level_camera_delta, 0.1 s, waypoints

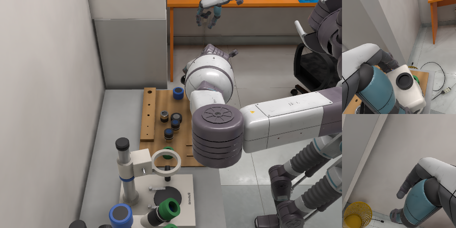R 162 840 1469, -18 98 3, -97 -18 16, 15, tips 22 33 154, 23 83 155, 9 55 93. L 122 888 1070, 16 98 10, 61 -2 -79, 93, tips 23 -2 154, 34 -116 154, 9 -115 154. Base. Camera 1893, 0 70 71, 100 0 0

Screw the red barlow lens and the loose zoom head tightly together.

R501501500500500500501t500500500i500500500m500500500 L502498501499458501485t502458497i499521501m500521498 B500500500
